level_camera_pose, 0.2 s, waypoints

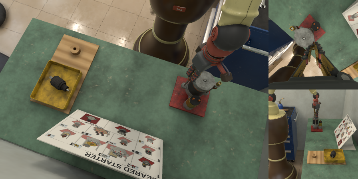R 242 691 262, 0 100 0, -87 0 -49, 13. Base. Camera 1741, 1 96 28, 100 -1 0
R561673315500600500413500451013 B500500500

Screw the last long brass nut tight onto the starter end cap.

R561673316500600500413500451026
